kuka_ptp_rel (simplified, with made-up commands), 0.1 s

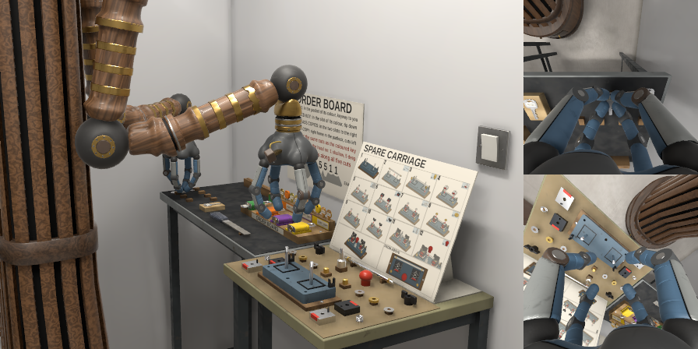R joints 13 -18 -1 130 0 -111 -97, 374 -303 185, 0 0 -100, 10 100 0, 78, tips 0 -49 179, 49 0 179, 0 48 179, -48 0 179. L joints 12 1 27 92 0 -92 -85, 442 532 41, 0 0 -100, -70 71 0, 11, tips 0 13 178, 17 0 178, 0 -17 178, -17 0 178. Torso joints 679. Base. Camera -354 -1538 598, 46 86 -23, 88 -47 0

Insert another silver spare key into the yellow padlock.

R: GRIP(78.4)
L: PTP_REL {A1 -0.97, A2 -1.23, A3 -1.04, A4 1.54, A5 0.52, A6 -0.42, A7 2.05}
L: GRIP(0.0)
